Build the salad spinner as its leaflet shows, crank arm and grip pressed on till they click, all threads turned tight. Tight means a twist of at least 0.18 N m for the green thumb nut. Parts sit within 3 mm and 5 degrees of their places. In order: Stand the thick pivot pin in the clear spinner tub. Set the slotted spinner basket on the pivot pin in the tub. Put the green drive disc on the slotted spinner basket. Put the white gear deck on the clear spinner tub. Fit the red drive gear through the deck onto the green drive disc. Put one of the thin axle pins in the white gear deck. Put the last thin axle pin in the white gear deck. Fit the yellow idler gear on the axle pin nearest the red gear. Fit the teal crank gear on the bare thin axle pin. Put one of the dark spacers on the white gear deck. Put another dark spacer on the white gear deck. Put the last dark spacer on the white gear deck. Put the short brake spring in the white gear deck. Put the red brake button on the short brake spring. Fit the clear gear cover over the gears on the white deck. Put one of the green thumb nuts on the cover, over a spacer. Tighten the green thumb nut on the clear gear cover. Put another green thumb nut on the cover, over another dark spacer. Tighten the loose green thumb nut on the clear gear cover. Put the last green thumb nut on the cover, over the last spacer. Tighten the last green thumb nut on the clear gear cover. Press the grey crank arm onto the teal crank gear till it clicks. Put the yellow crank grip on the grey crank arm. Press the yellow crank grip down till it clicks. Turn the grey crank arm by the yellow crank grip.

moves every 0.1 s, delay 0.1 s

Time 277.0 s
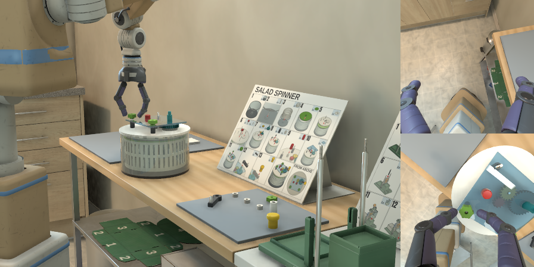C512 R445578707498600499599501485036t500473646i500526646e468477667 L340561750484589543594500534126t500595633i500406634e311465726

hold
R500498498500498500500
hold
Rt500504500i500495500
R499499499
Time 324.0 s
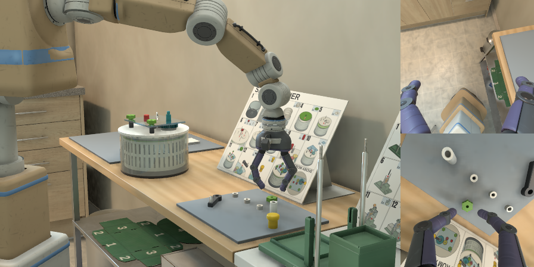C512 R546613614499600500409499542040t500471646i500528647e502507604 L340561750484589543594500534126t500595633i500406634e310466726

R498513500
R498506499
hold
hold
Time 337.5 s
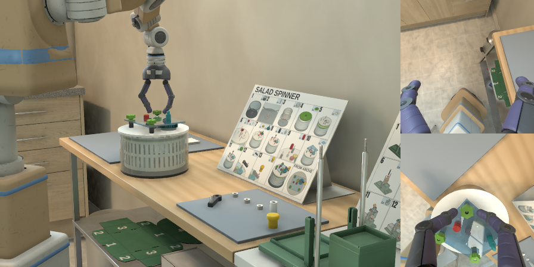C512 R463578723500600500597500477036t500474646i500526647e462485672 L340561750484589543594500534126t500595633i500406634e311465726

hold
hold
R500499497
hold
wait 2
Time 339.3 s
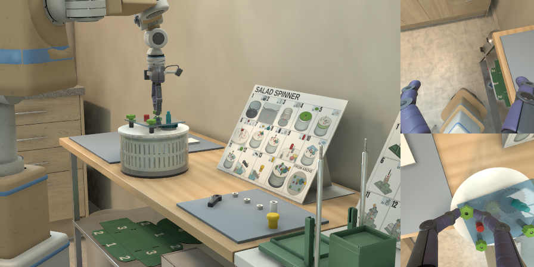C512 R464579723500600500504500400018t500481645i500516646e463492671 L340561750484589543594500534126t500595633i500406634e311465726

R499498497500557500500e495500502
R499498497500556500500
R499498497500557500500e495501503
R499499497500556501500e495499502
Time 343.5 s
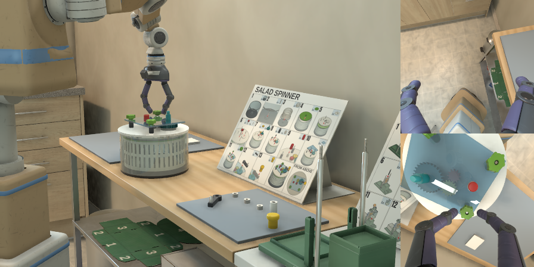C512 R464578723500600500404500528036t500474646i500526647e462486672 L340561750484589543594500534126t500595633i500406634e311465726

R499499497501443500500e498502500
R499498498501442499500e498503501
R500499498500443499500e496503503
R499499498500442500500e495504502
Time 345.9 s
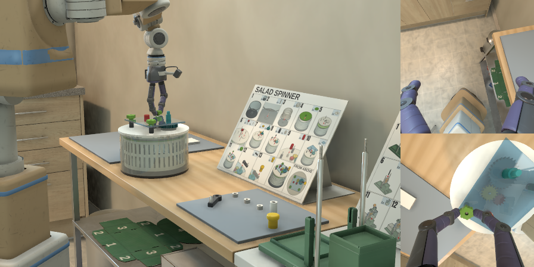C512 R464579723500600501442501419021t500480646i500517646e463491671 L340561750484589543594500534126t500595633i500406634e311466726

R499499497500559500500i500478490
R499498497500558500500i500478491e495501503
R499498497500557501500
R499498497500557500500e494500502
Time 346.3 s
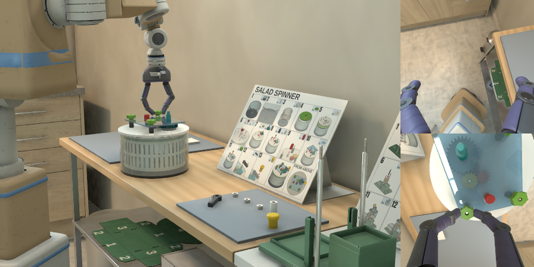C512 R464579723500600500400500490019t500481645i500517646e462492672 L340561750484589543594500534126t500595633i500406634e311465726

R499499497500558500500
R499498497500559500500e496500502
R499498497500559500500
R499498497500558500500e495501502
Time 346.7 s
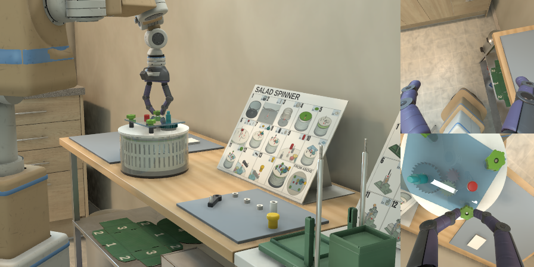C512 R464579723500600500426500567019t500481645i500517646e462492672 L340561750484589543594500534126t500595633i500406634e311465726

R499498497500558500500e496500502
R499498497500558500500e496500502
R499498497500558500500e496501502
R499498497501559500500
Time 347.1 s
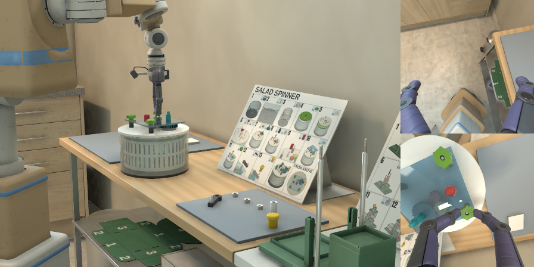C512 R464579723500600500501500600019t500481645i500517646e462491672 L340561750484589543594500534126t500595633i500406634e310466726

R499498497501558500500e497504501
R499499497500554501500t500511496i500483493
R499498497500535500500t500504499i500494498
R498498496500513500500t500499500i500501500
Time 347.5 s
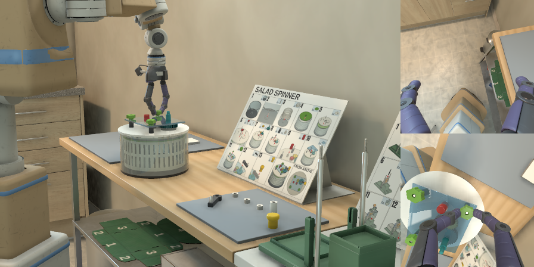C512 R464579724500600500572500570019t500481645i500517646e462493672 L340561750484589543594500534126t500595633i500406634e311465726

R499497496500502500500t500497500i500503500
R499498497t500495500i500504500
Rt500492500i500507499
Rt500495500
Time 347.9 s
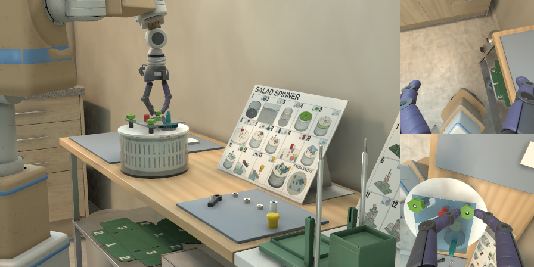C512 R464579723500600500575500566027t500477646i500521647e462493672 L340561750484589543594500534126t500595633i500406634e311465726

Ri500504500
hold
R499498497
hold
R500497497
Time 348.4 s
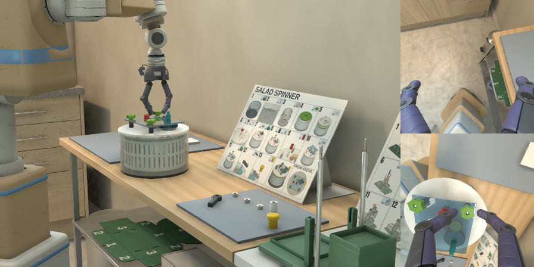C512 R464579723500600500575500566036t500473646i500526646e462493672 L340561750484589543594500534126t500595633i500406634e311465726

R500497497500496500500
R499497497500477500500
R498498497500456500500
R499499497500445500500
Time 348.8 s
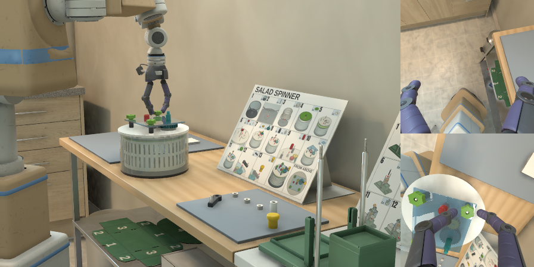C512 R464578723500600500550500587036t500473646i500526646e462492672 L340561750484589543594500534126t500595633i500406634e311465726

R499499497500442500500e498490501
R499498497501442500500
R500498496500443500500
R500498498500442500500
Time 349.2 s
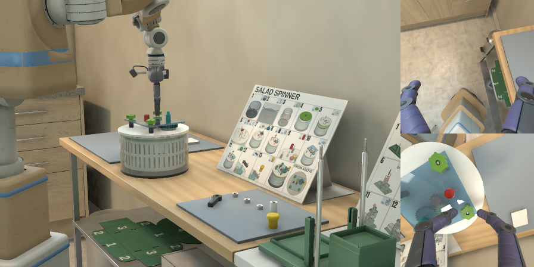C512 R464578723500600500469500595036t500473646i500526646e463487671 L340561750484589543594500534126t500595633i500406634e310466726

R499499498500442500500e495500503
R499499498500443500500e496504503
R500499498500442500500e496504503
R500499498500442500500e497502503
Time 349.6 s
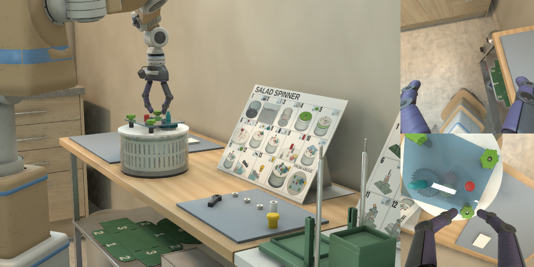C512 R464578723500600500409500540036t500473646i500526646e462486672 L340561750484589543594500534126t500595633i500406634e311465726

R499498497500443500500e497502502
R499498497500442500500e497503502
R499499498501441500500e498504501
R500499498501443500500
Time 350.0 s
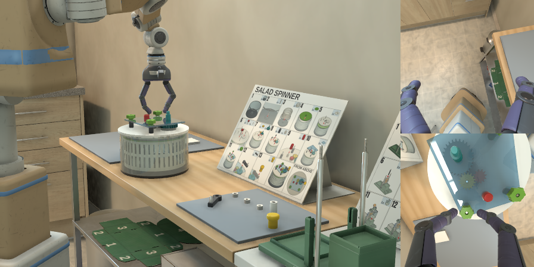C512 R464578723500600500409500459036t500473646i500526646e463486671 L340561750484589543594500534126t500595633i500406634e311465726

R500498498500443499500e496501503
R499498498500443499500e496504503
R499499498500441500500
R499499498500442500500e497503503
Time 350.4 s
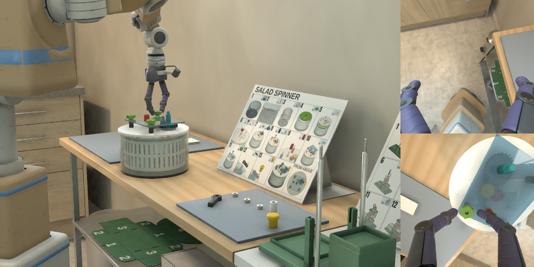C512 R464578723500600500469500405036t500473646i500526646e462486671 L340561750484589543594500534126t500595633i500406634e311466726

R500498497500446500500
R500499497500465500500e497506502
hold
hold
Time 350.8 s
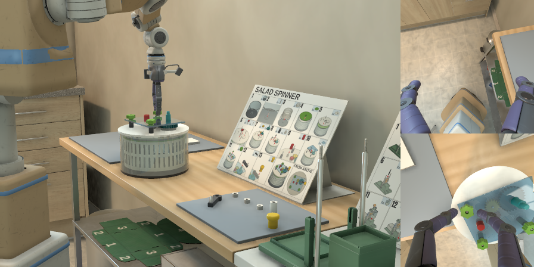C512 R464578723500600500520500402036t500473646i500526646e462487671 L340561750484589543594500534126t500595633i500406634e311465726

hold
R499499497500496500500t500504500i500495500
R500500498500492500500
R500500498t500504500i500495500
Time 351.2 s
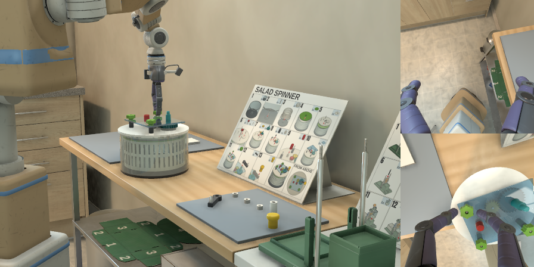C512 R464578723500600500526500403031t500476646i500523647e462486672 L340561750484589543594500534126t500595633i500406634e311465726

R499500498501503500500t500504500i500495500
R499499498501525500500t500504500i500495500
R499499497500546500500t500504500i500495500
R499499497500557500500t500499500i500499499
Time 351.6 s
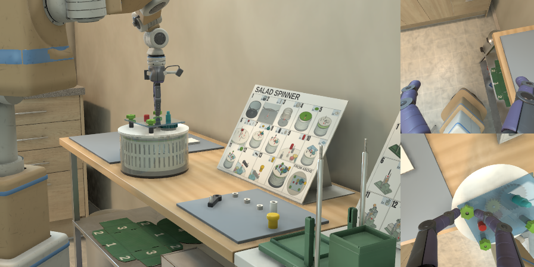C512 R464579723500600500494500400024t500479646i500520647e463488671 L340561750484589543594500534126t500595633i500406634e311465726

R499499497500560500500t500505498i500491497
R499499497500559500500t500511496i500483493
R500499497500559500500t500515495i500478491e494506502
R500498497500560500500t500514495e495501502
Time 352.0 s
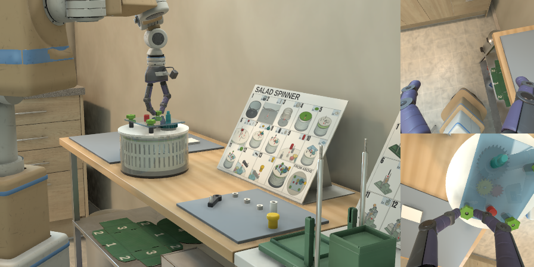C512 R464579723500600501421501439019t500481645i500517646e463492671 L340561750484589543594500534126t500595633i500406634e311465726

R499498497500560501500t500514495i500479492e495501503
R498498498500559501500e494502503
R499498497500559500500e495501503
R499498497500559500500e496501501
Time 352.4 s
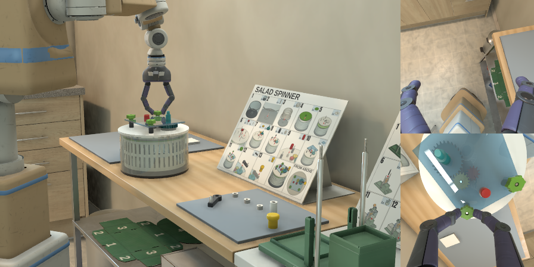C512 R464579723500600500402500521018t500482645i500517646e463492672 L340562750484589543594500534126t500595633i500406634e311466726

R499498497500559500500e495500502
R499499497500559500500
R499498497500559500500e495502503
R499498497500559501500
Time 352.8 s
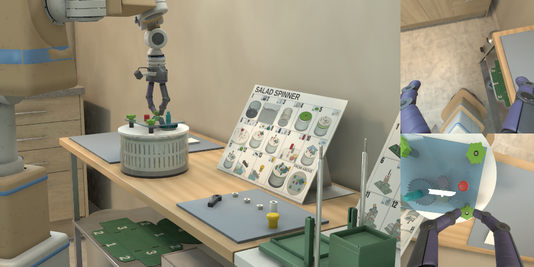C512 R464579723500600500452500588018t500482645i500516646e462492672 L340561750484589543594500534126t500595633i500406634e311465726

R499498497500559500500e496501503
R499499497500559500500e496500502
R499498497500559500500e496500502
R499498497501559500500
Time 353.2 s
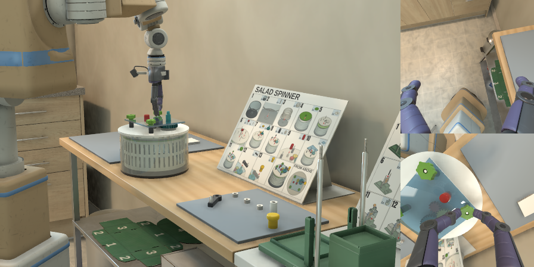C512 R464579723500600500534500594018t500482645i500517646e462492672 L340561750484589543594500534126t500595633i500406634e310466726

R499498497501556500500t500510496i500484493
R499498497500536500500t500504499i500494498
R499498496500514500500t500499500i500501500
Rt500497500i500503500
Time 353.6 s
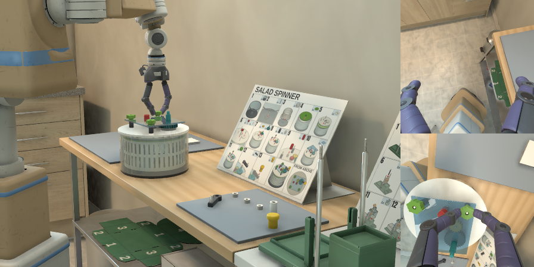C512 R464579723500600500578500563020t500481646i500518647e463494672 L340561750484589543594500534126t500595633i500406634e310466726

R499498497t500495500i500504500
Rt500492500i500508500
Rt500495501
Rt500497500i500505500
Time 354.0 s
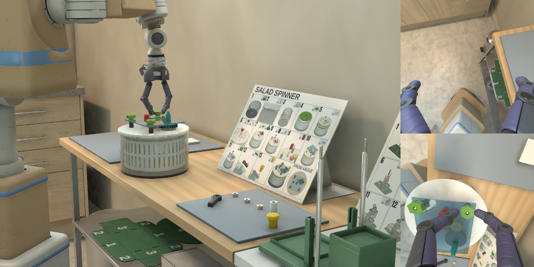C512 R464579723500600500578499563034t500474646i500525647e463494672 L340561750484589543594500534126t500595633i500406634e310466726

Ri500501500
R499498497
hold
R499497497
R499497497500496500500
R500498497500477500500
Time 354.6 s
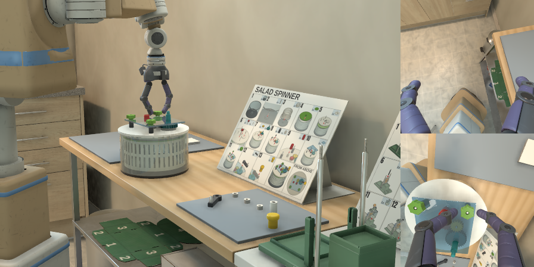C512 R464578723500600500577499563036t500474646i500526647e463493672 L340561750484589543594500534126t500595633i500406634e310466726

R499498497500456500500e496492501
R499498497500444500500
R499499498500443500500
R499500497500442500500
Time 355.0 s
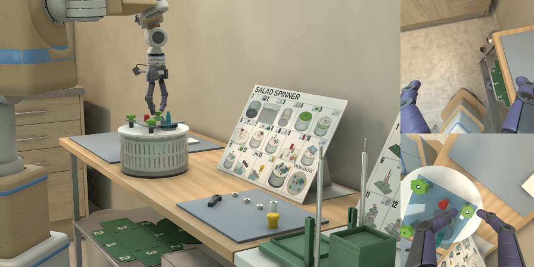C512 R464578723500600500525500597036t500473646i500526647e463490672 L340561750484589543594500534126t500595633i500406634e311465726

R499498497500443500500
R500498497500442500500
R499498498500443500500
R499498498500443500500e496499503
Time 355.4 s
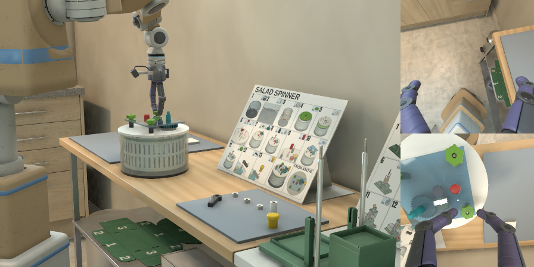C512 R464578723500600500445500584036t500473646i500526647e462486671 L340561750484589543594500534126t500595633i500406634e311465726

R499499497500442500500e497504502
R500499497500442500500
R500499498500441500500e496502503
R500498498501441499500e498504501
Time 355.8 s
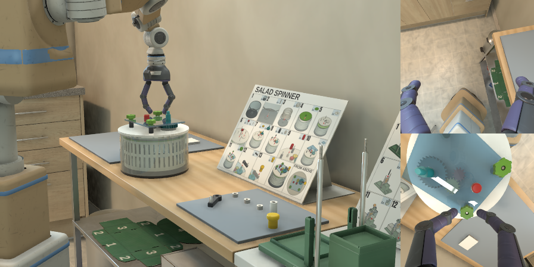C512 R464578723500600500401500515036t500473646i500526647e462486672 L340561750484589543594500534126t500595633i500406634e311465726

R499498498501442500500
R499499497500443500500e495502501
R499499497500443499500e495505501
R500498498500442499500
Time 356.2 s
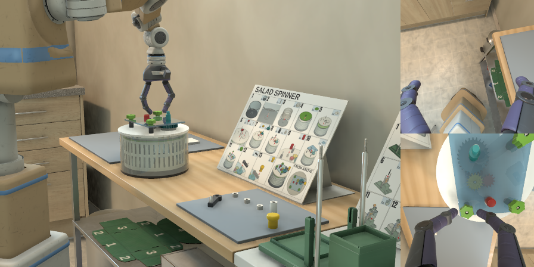C512 R464578723500600500423500436036t500473646i500526647e463486671 L340562750484589543594500534126t500595633i500406634e311466726

R500498498500442500500e495502502
R499499498500443500500e498504503
R499499498500447500500
R499498498500465500500e497504503
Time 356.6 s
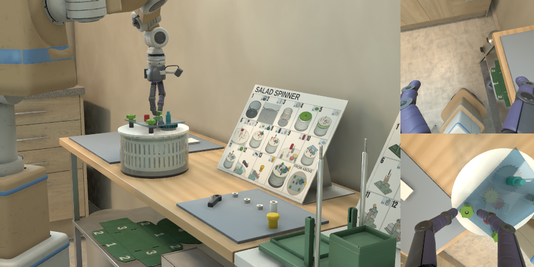C512 R464578723500600500494500400036t500473646i500526647e462486671 L340561750484589543594500534126t500595633i500406634e311465726

R500498498500486500500
R500499497500498500500
hold
hold
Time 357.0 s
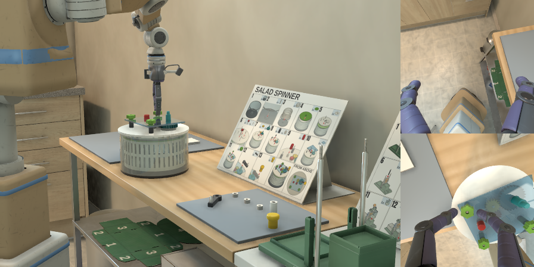C512 R464578723500600500516500401036t500473646i500526647e462486671 L340561750484589543594500534126t500595633i500406634e311465726

R500500497500500500500t500504501i500495500
R500502497500499500500
R500502497500500500500t500504500i500495500
R499500498500505500500t500506500i500495500
